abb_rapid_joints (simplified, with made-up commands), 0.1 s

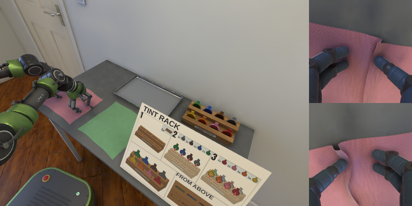R joints -22 -7 91 -31 -56 -127, 454 -118 17, 0 0 -100, -94 33 0, 39, tips 0 -30 146, 12 26 146, -12 26 146. L joints -24 1 83 -15 -46 -156, 496 55 17, -1 0 -100, 99 -12 -1, 38, tips 0 30 146, 12 -26 146, -12 -25 146. Torso joints 748. Base. Camera 44 -639 661, 66 19 -72, 34 -94 7
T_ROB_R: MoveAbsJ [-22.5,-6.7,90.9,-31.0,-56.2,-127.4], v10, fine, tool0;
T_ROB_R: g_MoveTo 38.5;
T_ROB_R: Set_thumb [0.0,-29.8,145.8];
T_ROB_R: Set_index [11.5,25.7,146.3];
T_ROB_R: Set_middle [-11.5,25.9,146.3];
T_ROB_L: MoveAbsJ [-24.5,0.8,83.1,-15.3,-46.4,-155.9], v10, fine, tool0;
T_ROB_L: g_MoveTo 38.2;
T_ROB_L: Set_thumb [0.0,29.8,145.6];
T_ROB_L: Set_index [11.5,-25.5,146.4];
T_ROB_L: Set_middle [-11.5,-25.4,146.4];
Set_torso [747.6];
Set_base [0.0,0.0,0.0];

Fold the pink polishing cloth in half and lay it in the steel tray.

T_ROB_R: MoveAbsJ [-23.0,-7.3,91.3,-31.0,-56.5,-126.9], v30, fine, tool0;
T_ROB_R: g_MoveTo 30.0;
T_ROB_R: Set_thumb [0.0,-24.6,144.9];
T_ROB_R: Set_index [11.5,21.7,146.3];
T_ROB_R: Set_middle [-11.5,21.9,146.3];
T_ROB_L: MoveAbsJ [-24.6,0.1,83.7,-15.4,-46.4,-155.8], v30, fine, tool0;
T_ROB_L: g_MoveTo 29.9;
T_ROB_L: Set_thumb [0.0,24.8,145.6];
T_ROB_L: Set_index [11.5,-20.5,146.4];
T_ROB_L: Set_middle [-11.5,-20.4,146.4];
Set_base [-0.1,0.1,0.0];
